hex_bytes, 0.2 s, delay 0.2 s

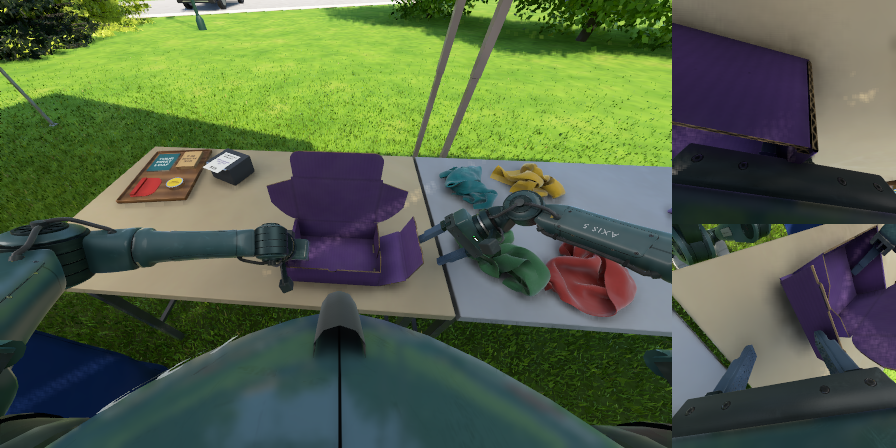R 244 476 329, -64 77 5, -73 -62 29, 80. L -119 529 356, 3 88 48, -100 0 6, 9. Base. Head 1 49. Camera 552, 0 75 66, 100 0 0

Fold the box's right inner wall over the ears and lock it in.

83A96E8DB7FE7F873846A800800800800800800FBD800800800800800
